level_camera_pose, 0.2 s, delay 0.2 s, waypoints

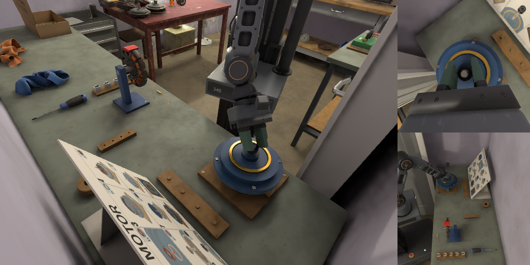R 166 398 389, 23 70 -67, -95 0 -32, 30. Base. Camera 547, 4 68 73, 100 -5 0
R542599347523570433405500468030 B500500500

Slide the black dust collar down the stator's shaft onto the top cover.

R542603347522571433405500469001
